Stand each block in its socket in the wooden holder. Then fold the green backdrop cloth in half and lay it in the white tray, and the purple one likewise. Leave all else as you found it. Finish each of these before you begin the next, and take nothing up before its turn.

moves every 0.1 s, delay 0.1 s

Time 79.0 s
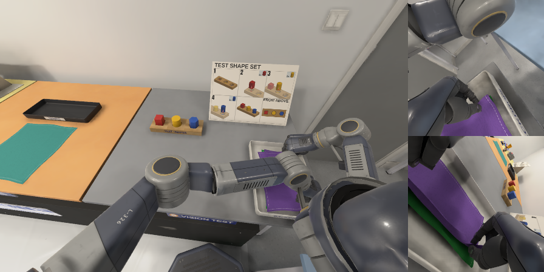C548 R591639346503596529400501507000t516540622i517554624m507545563r490543556l478541551e602611262 L583639298500600510400499507000t516449623i516435625m506454564r490457556l478458551e480582287

R507501498 L502501499
R507501498 L502501499
R507501498 L503501498
R507500498
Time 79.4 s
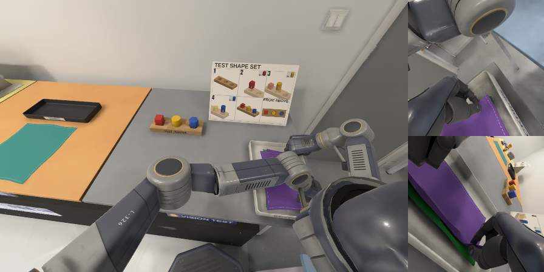C548 R594639346503596529400501507000t516540622i517554624m507545563r490543556l478541551e602610262 L584639298499600510400499507000t516449623i516435625m506454564r490457556l478458551e481582287

R504500499 L501500498
hold
R499499499
hold
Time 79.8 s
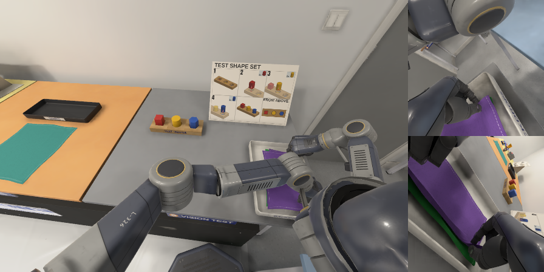C548 R596640346503596529400501507000t516540622i517554624m507545563r490543556l478541551e603610262 L585640298499600510400499507000t516449623i516435625m506454564r490457556l478458551e482582286

Ri502485494 Lt502483492i503518494
Rt500503499i500497499m500500502r500499502l500499501 L499498499t500498499i501508498m500501501r500501502l500500501
R499498499t499479503i498522503m500499504r500498505l501498505 Lt499529504i499487502m500501504r500501503l500501503
Rt498462502i497534503m500499509r500496507 Lt499548502i499473500m500501506r500502508l501503506
Rt499461501i498538501m500499506r500498508l500499504 Lt499548500i499470500m500501509r500501505l501502507
R500493499t499476499m500500506r500499505l500500502 L499493499i500482499m500501507
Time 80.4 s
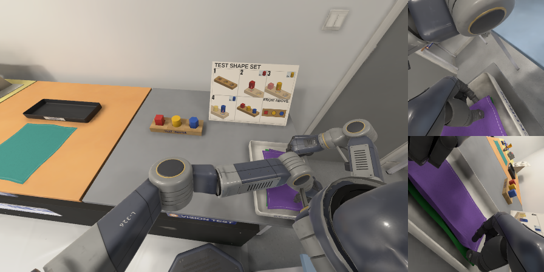C548 R596640346503596529400501507019t515523625i516571627m507544567r490541560l479539555e603610262 L585640298500600510400499507016t515471627i515424627m506456567r490459559l478460554e482582286

R500485499t500487498m500500504r500501503l500500502 L498485499r500500502
R499475499t500492499 L494475499t500504499r500500502
R495468499t500494499r500500501l500500502 L486468500r500500502
R477467501t500499500e507491507 L470467502r500500502e471485518
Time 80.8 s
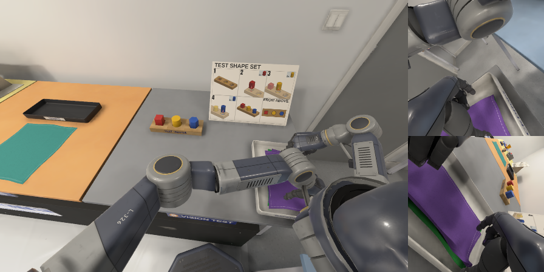C548 R596634346503596529400501507055t515499624i515594625m507544574r490540565l478539557e604608263 L584634298500600510400499507054t515500624i515406626m506457574r490459564l479461559e481580288

R460470503t500502501e503495509 L454470503
R451475503l501500501e499499511 L445475503
R449479502e497500513 L442480501
R448483501t500501500 L442485500
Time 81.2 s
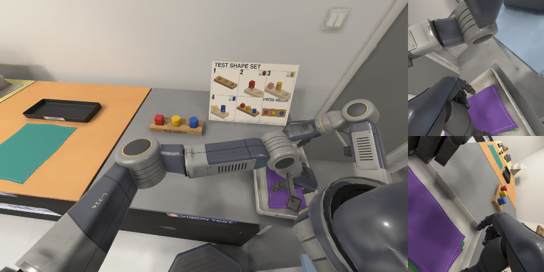C548 R581621347503596529400501507056t515498625i515594625m507544574r490540566l478539559e606605267 L566620299500599510400500507055t515501624i515406626m506457574r490459566l479461559e463574296

R447485501 L442488499
R447487501 L441489499e446501498
R447487501 L440489499e444501493
R446487501 L440489499e446503488
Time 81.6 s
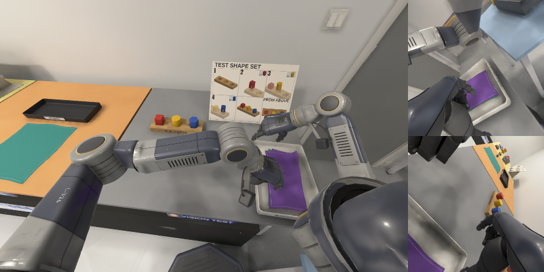C548 R558614348503596529400501507055t515499625i515594625m507544574r490540566l479539559e603605275 L541614300500599510400499507055t515501624i515406626m506457574r490459566l479461559e438575297

R448487500 L443490498e449501485
R458489500 L453492499
R471492500 L467493499
R485496499 L483496499
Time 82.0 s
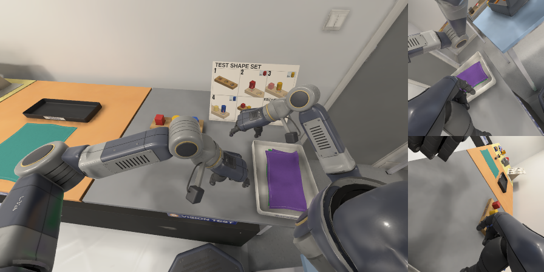C548 R537609349503596529400501507055t515499625i515594625m507544574r490540566l479539559e601602287 L517610300500599510400499507055t515501624i515406626m506457574r490459566l479461559e417576291

hold
hold
hold
hold
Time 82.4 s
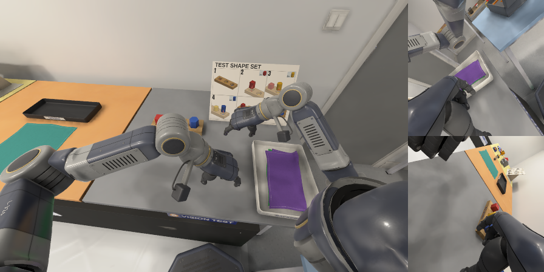C548 R533608349503596529400501507055t515499625i515594625m507544574r490540566l479539559e599602289 L513609299500600510400499507055t515501624i515406626m506457574r490459566l479461559e413576289

hold
hold
hold
hold
